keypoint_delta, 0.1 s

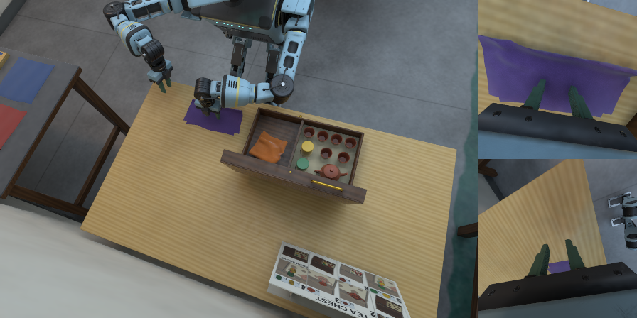R -469 1132 801, -6 98 -17, 48 18 86, 32. L -258 1202 680, -1 100 0, 94 1 -34, 46. Base. Camera 1222, -11 93 35, 99 11 0

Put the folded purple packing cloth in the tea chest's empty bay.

L500501500 B500500500
